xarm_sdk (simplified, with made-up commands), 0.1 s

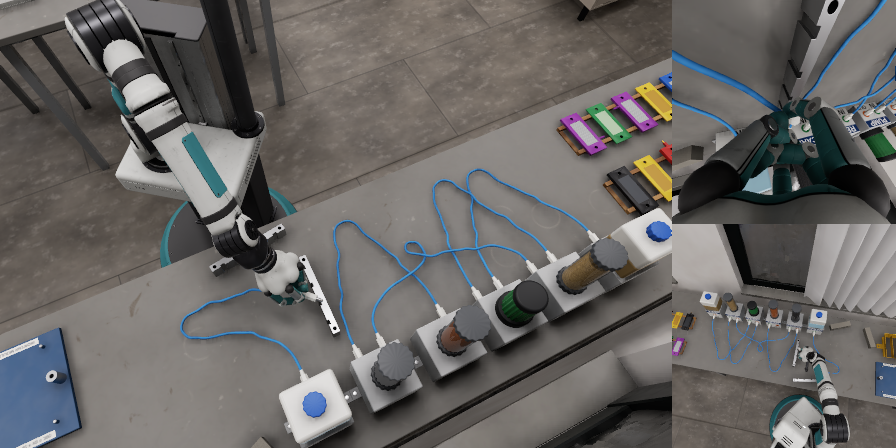R 365 440 84, 9 49 -87, 16 85 50, 26, tips 0 25 104, 9 -2 144, -16 -19 77, 3 -12 122, -9 -2 144. Base. Camera 654 578 1097, -43 -9 -90, -20 98 0
arm.set_servo_cartesian([365.3, 440.0, 84.4, 150.1, -0.1, 169.7])
arm.set_gripper_position(138)
arm.move_thumb(0.0, 25.5, 104.3)
arm.move_index(9.5, -1.7, 143.8)
arm.move_middle(-15.8, -19.0, 77.3)
arm.move_ring(3.4, -11.9, 121.7)
arm.move_little(-9.2, -1.7, 143.7)
base.move(0.0, 0.0, 0.0)

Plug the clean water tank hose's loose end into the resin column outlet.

arm.set_servo_cartesian([341.1, 448.8, 90.7, 150.1, -0.1, 161.7])
arm.set_gripper_position(170)
arm.move_thumb(0.0, 27.9, 99.8)
arm.move_index(-3.9, -1.2, 135.8)
arm.move_middle(-12.8, -16.7, 93.2)
arm.move_ring(12.5, -18.7, 105.6)
arm.move_little(4.7, -1.4, 134.9)
